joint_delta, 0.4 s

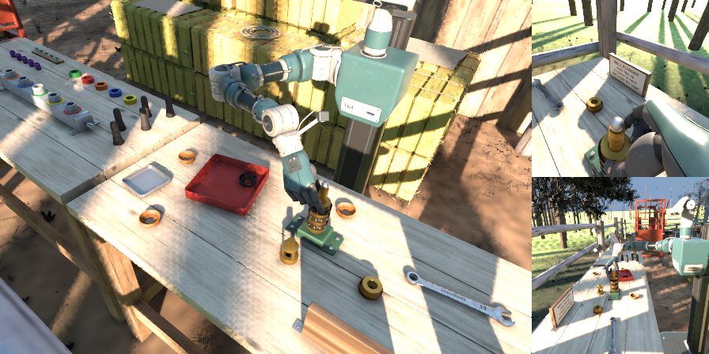R joints 84 36 -80 104 84 -49 50, 522 92 136, -26 47 -84, 87 50 1, 27, tips 15 18 125, 15 77 126, 6 43 74, -10 40 66, -21 39 59. Torso joints 578. Base. Camera 1125 300 731, -65 -40 -65, -56 83 5

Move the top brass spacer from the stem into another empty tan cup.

R500500500501500500500483t502522495i503476494m500500495r500500496l501501496 B500500500
